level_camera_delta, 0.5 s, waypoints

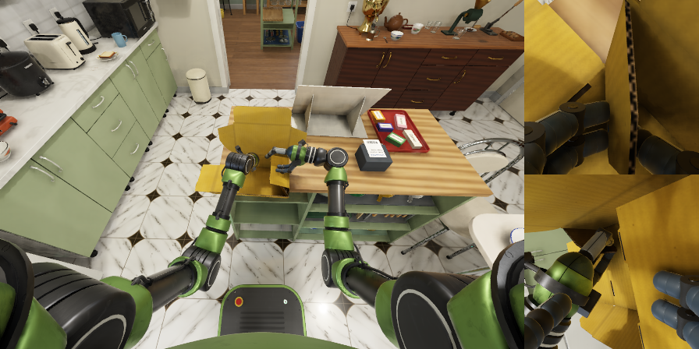R 50 609 499, -72 65 24, 63 76 -17, 60, tips 0 -39 145, 12 39 147, -12 37 147. L -88 723 552, -28 88 37, 79 0 61, 0, tips 0 6 144, 12 -8 145, -12 -7 144. Base. Head 0 54. Camera 746, 0 81 58, 100 0 0

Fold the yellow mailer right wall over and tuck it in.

R562490495517509526502t500500500i500499500m500505501 L500518500498500499500t500470480i500523488m500525488 B500500500
